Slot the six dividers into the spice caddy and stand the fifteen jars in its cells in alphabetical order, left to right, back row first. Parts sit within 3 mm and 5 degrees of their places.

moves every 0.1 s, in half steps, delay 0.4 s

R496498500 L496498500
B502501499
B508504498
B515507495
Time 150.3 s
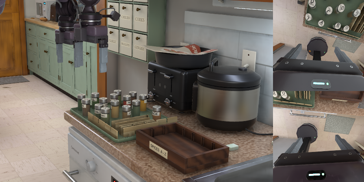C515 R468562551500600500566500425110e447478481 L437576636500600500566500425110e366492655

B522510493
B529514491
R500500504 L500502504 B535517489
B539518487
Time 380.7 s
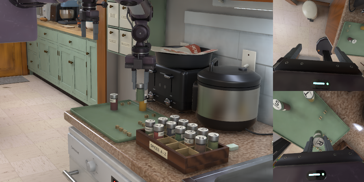C515 R507597627500600500597500476032e495502558 L447562729500600500555500417110e374473731

R524496400
R526496399
R526494399
R524494400498500499500
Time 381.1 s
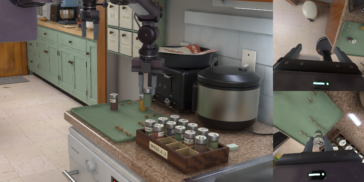C515 R514596601500600500597500476032e486501535 L447562729500600500555500417110e375473731

R524494400
R524494405
R521494414
R516498427
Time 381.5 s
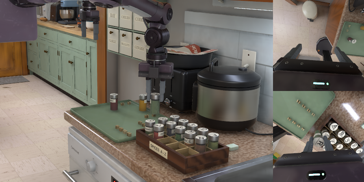C515 R520596579500600501597501476032e477503521 L447562729500600500555500417110e375473731

R512502443
R509504458
R503502480
R498500495
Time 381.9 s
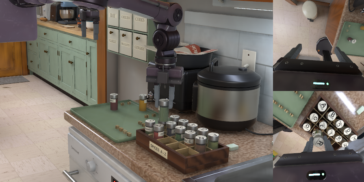C515 R525595560500600500597500476032e471504515 L447562729500600500555500417110e375473731

hold
hold
R497496501
hold
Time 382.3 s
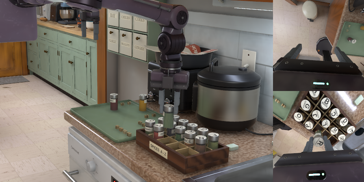C515 R528596551500600500597500476032e468505513 L447562729500600500555500417110e375473731

R497496503
hold
R497496503
hold
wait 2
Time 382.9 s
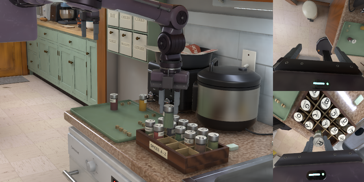C515 R528596551500600500597500476032e468505513 L447562729500600500555500417110e375473731

R496520501
R496544499
R496560499
R496568501
R497558501
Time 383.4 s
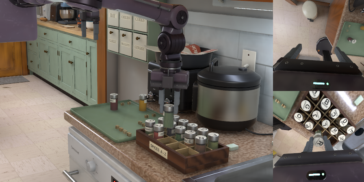C515 R528596551500600500597500476032e468505513 L447562729500600500555500417110e375473731

R497538501
R496516501
hold
R496498499
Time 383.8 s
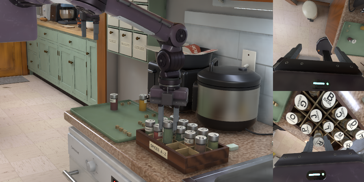C515 R528612551499600500597500476032e473506517 L447562729500600500555500417110e375473731

hold
hold
R496500501
R496502501
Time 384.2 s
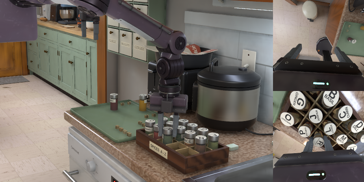C515 R528615551500600500597500476032e473507517 L447562729500600500555500417110e375473731

R496502499
R496502499500500500510
hold
R497498501
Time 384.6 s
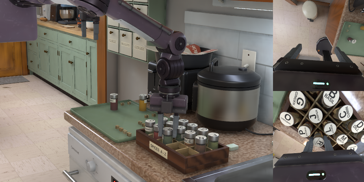C515 R528615551500600500597500476032e473507517 L447562729500600500555500417110e375473731

hold
hold
hold
hold
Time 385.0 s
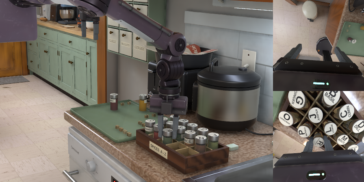C515 R528616551500600500597500476042e473507518 L447562729500600500555500417110e375473731

hold
hold
hold
R496498501
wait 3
R496474501
R494450504501500498505
R487440523
R477444545
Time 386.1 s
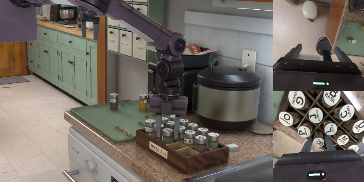C515 R528616551500600500597500476042e473507518 L447562729500600500555500417110e375473731

R467466573
R459488594
R456498603
R456500603
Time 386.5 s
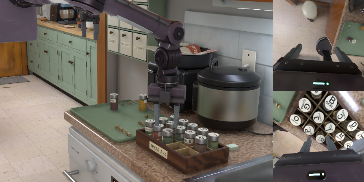C515 R525604556501600501597500476047e470505514 L447562729500600500555500417110e375473731

R455500601e545496551
R453498600
R455496601
R455498601
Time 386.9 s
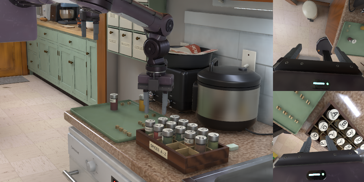C515 R516603578501600500597499476047e477506521 L447562729500600500555500417110e375473731

R454498602
R455498601e540500589
R455498601
R457498601
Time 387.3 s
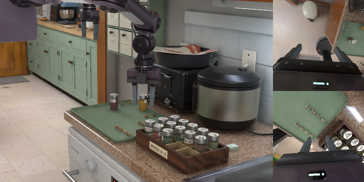C515 R507603600501600500597499476047e486506535 L447562729500600500555500417110e375473731

R455500599
R455498599
R455498599
R455498599e498504604
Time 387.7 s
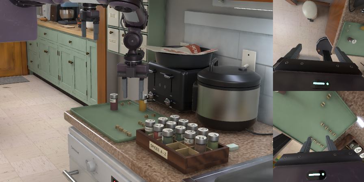C515 R497603623501600500597499476047e494507555 L447562729500600500555500417110e375473731

R458500591502500501500e492492597
R464502581e487488589
R468508571e482500585
R470514564
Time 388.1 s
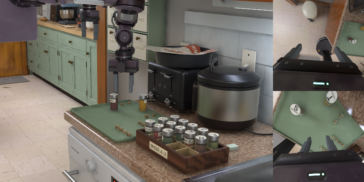C515 R489603643500600499597499476047e495509571 L447562729500600500555500417110e375473731

R477522547
R485526531
R493516512
hold
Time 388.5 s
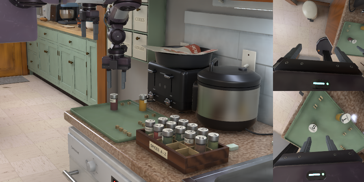C515 R481605661500600500597499476047e493508591 L447562729500600500555500417110e375473731

hold
hold
R499498497500500500500
hold
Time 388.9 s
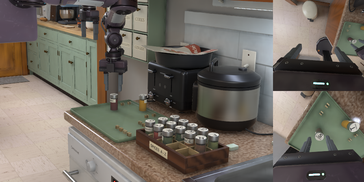C515 R479609667500600500597500476047e490511600 L447562729500600500555500417110e375473731

R499510497
R499532496
R499544496
R499542496
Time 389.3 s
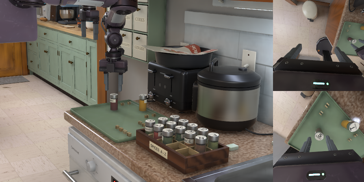C515 R479609667500600500597500476047e490511600 L447562729500600500555500417110e375473731

R499528497
hold
hold
R499498497500500500475
